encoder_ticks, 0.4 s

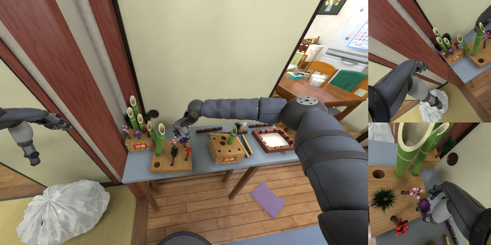R joints 94 23 -106 88 82 -51 24, 576 -9 106, -13 -16 -98, 69 69 -20, 47, tips 15 15 125, 24 79 126, 7 76 126, -10 40 66, -21 39 59. L joints 100 93 -64 136 90 -89 42, 377 360 331, 0 0 -100, -100 0 0, 96, tips 15 12 123, 21 -106 124, 4 -106 125, -13 -107 122, -28 -104 102. Torso joints 639. Camera 143 11 602, 74 -4 -67, -5 -100 1
3113,2307,839,3046,2984,1466,2321,47,15,15,125,24,79,126,7,76,126,-10,40,66,-21,39,59,3188,3111,1324,3592,3074,1038,2528,96,15,12,123,21,-106,124,4,-106,125,-13,-107,122,-28,-104,102,639

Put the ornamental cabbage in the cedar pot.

3094,2310,832,3047,2964,1480,2327,24,15,18,125,24,69,126,7,69,126,-10,40,66,-21,39,59,3188,3110,1324,3592,3074,1038,2529,96,15,12,123,21,-106,124,4,-106,125,-13,-107,122,-28,-104,102,639
